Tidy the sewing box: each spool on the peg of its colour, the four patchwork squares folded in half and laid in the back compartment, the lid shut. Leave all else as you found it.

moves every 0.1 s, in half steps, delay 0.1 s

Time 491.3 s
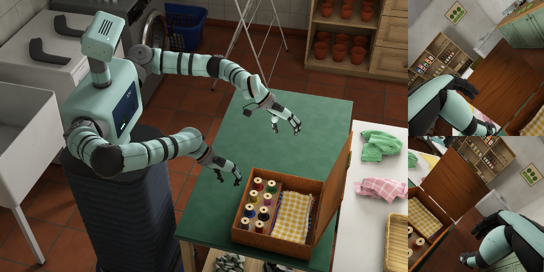C544 R503796502514599496594485470036t513515605i518564605m503563605e421729465 L555786547521597490411524539057t512495605i517426605m504426605e497771627

R429512498499500497500 L482488494498506492500
R432512497499500497500 L484488495498504492500
R437512497498500496500 L484490495497504493500
R443512499498500496500 L486490496497504493500
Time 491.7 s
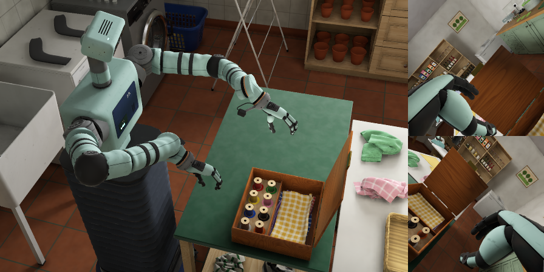C544 R487799501518598495594482471036t513515605i518564605m503563605e411730459 L552784546527595487414530541057t512495605i517426605m504426605e497772629

R449510500 L488490497497504493500
R469504500500500500500
L497496501
R498498503
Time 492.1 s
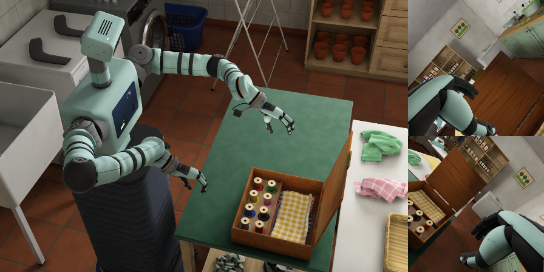C544 R477802500520598494593479471036t513515605i518564605m503563605e405732456 L550783544530594485417534543057t512495605i517426605m504426605e497773630

hold
hold
hold
L495494504
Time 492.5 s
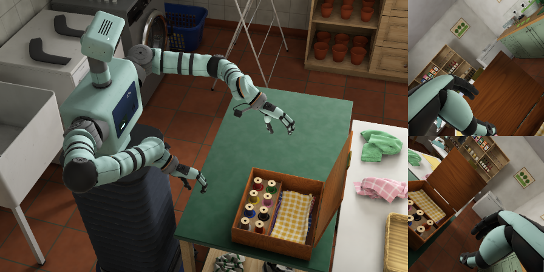C544 R477802500520598494593480471036t513515605i518564605m503563605e405732456 L550783544530594485416534543057t512495605i517426605m504426605e497773630

hold
hold
hold
L500496504
L499496506 B500500499
